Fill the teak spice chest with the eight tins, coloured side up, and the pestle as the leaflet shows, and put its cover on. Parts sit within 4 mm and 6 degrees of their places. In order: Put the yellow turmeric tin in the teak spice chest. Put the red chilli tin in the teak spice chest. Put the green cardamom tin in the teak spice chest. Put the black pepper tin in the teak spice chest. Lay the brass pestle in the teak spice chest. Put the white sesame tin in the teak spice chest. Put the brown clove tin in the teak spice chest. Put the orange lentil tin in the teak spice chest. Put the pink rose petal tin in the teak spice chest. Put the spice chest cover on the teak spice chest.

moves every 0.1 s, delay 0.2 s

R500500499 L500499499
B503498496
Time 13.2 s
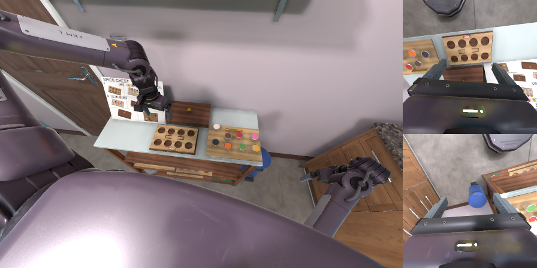C559 R630657280500600500405500531110e565622221 L451626351500600500405500531110e406516306 E518558

B512492487
B523485475
B532479465
B538475459
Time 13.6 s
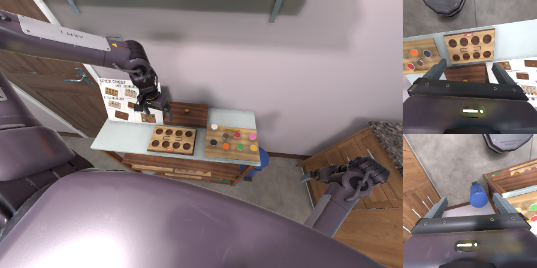C559 R631656280501600500405501531110e567622222 L452626352501600500405501531110e408516308 E518558

B540473456
B537475459
R497497495 B530480466
B521486476
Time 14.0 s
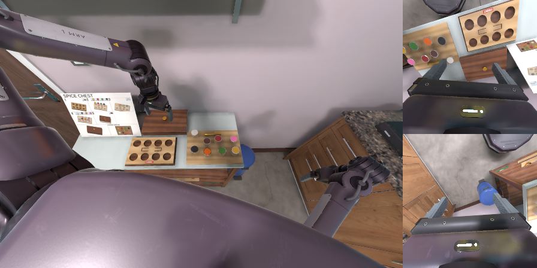C559 R630657280500600499405500531110e562622219 L451627351500600499405500531110e403515303 E518558

B510493488
hold
hold
hold
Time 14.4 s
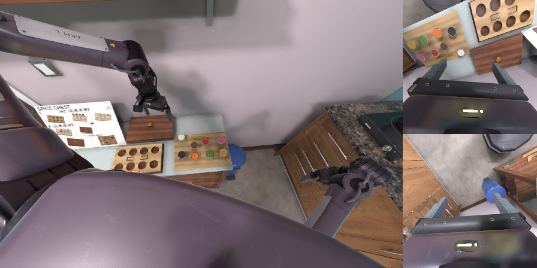C559 R629657279500600500405500531110e562622219 L450626350500600500405500531110e404516305 E518558

hold
hold
hold
hold
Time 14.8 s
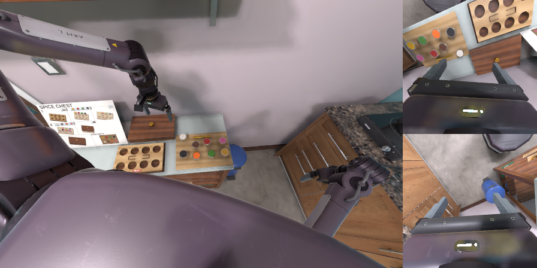C559 R630656280500600500405500531110e565622221 L451627352500600500405501531110e407516307 E518558

hold
L498499497
hold
R500503500 L500502500
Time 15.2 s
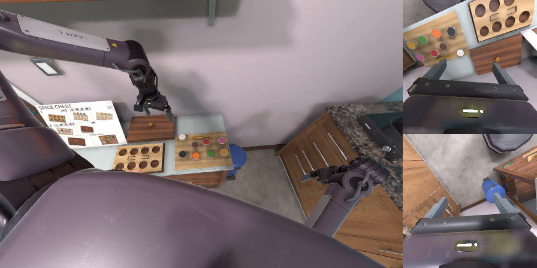C559 R630657280500600500405500531110e564622221 L451626351500600500405500531110e406516306 E518558

R501509500e502509502 L501508500e503509502
R501516499e502518501 L501516499e502518501
R500522498e501522501 L500522498e502522502
R500526499e500521501 L500525499e503523504
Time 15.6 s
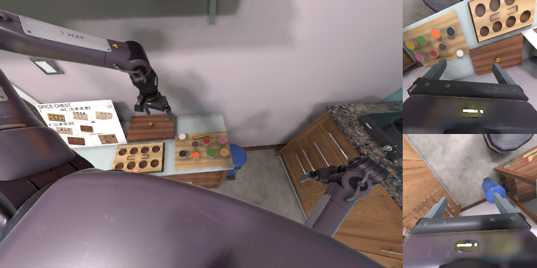C559 R630657280500600500405500531110e564620221 L451627352500600500405500531110e407515307 E518558

R499524499e501520501 L499523499e503522503
R499520499e501520501 L500520499e502520502
R500519499e501520501 L500519499e502520502
R500519499e502520501 L500518498e502520501
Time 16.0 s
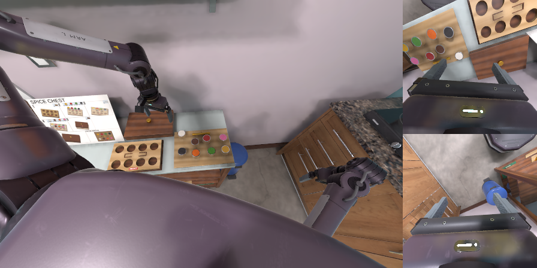C559 R630658280500600500405500531110e564621221 L451628351500600500405500531110e407515307 E518558

R500519499e502520501 L500518498e502520501
R500517499e502520501 L500517499e501520501
R500512499e503519502 L500512499e501517499
R500505499 L500505499e501509500
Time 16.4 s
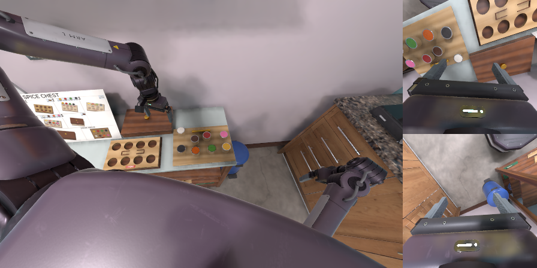C559 R630658280500600500405500531110e564621221 L451628351500600500405500531110e407515307 E518558

hold
hold
hold
R500500499
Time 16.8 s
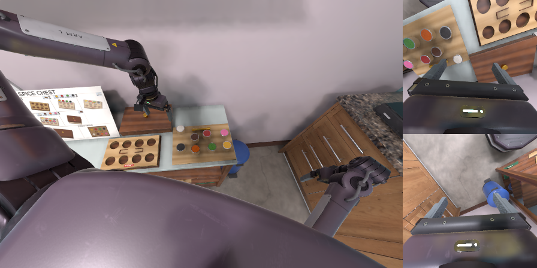C559 R630656280500600500405500531110e565622221 L451626351500600500405500531110e406516306 E518558

E502500
E519500
E546500
E571500
E579500
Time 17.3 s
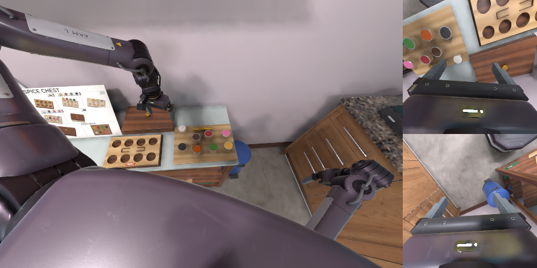C559 R632657274500600500406500535110e564622218 L456627354500600500406500535110e410516311 E521558

E564500
hold
hold
hold
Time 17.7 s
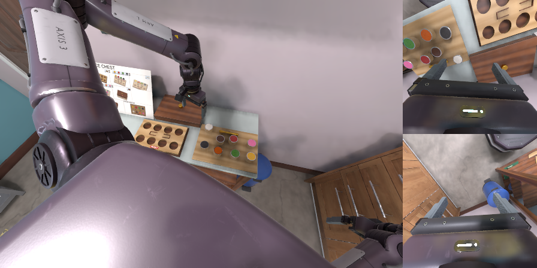C559 R639657233500600500421500562110e557622200 L495627361500600500421500561110e438516335 E538558

hold
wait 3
L499499499
L497498500500499500500
L494497502501498500500
